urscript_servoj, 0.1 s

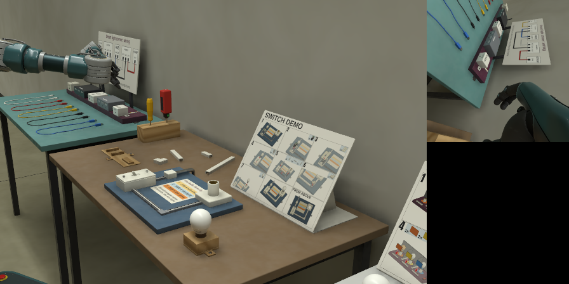R joints 70 63 -71 113 45 -58 0, 604 -241 245, 44 -42 -79, 71 71 1, 60, tips 15 9 125, 23 84 125, 6 84 125, -10 40 66, -21 39 59. Torso joints 778. Base. Camera -1173 -1685 688, 84 45 -31, 47 -88 -1
servoj([1.2274, 1.1037, -1.2470, 1.9687, 0.7775, -1.0051, 0.0000])
rq_move(95)
set_thumb([0.015, 0.009, 0.125])
set_index([0.023, 0.084, 0.125])
set_middle([0.006, 0.084, 0.125])
set_ring([-0.010, 0.040, 0.066])
set_little([-0.021, 0.039, 0.059])
set_torso([0.778])
set_base([0.000, 0.000, 0.0000])

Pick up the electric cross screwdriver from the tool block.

servoj([1.2481, 1.0174, -1.2180, 1.8184, 0.7486, -1.1507, 0.1520])
rq_move(94)
set_index([0.024, 0.085, 0.125])
set_ring([-0.011, 0.040, 0.066])
set_little([-0.020, 0.039, 0.059])
